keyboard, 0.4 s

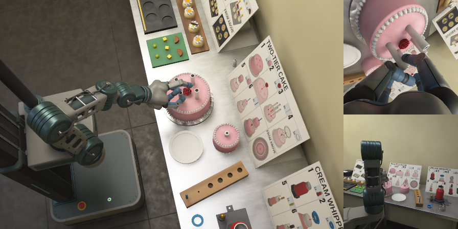R -63 1309 637, 70 65 28, 60 -76 25, 14, tips 0 28 121, 16 0 161, 0 62 157, -16 0 161. Base. Camera 2286, -6 92 39, 100 7 0

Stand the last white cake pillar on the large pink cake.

> f10 s1 x1
